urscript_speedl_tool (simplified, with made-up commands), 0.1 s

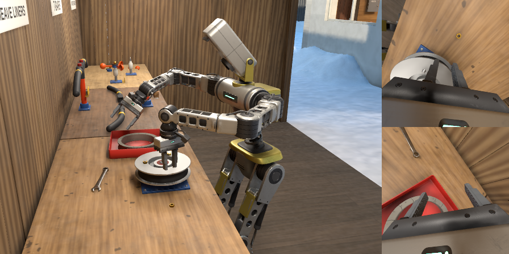R -350 583 1725, -60 71 -37, -80 -54 27, 90. L -79 614 1285, 1 100 0, -80 0 -60, 32. Base. Camera 753, 0 33 94, 100 0 0

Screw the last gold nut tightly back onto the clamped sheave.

right: speedl(in_tool([0.000, 0.000, 0.000, 0.00, 0.00, 0.00]), a=5)
right: rq_move(46)
left: speedl(in_tool([0.102, 0.110, 0.008, -0.05, -0.04, -1.91]), a=5)
left: rq_move(182)
set_base([0.000, 0.000, 0.00])
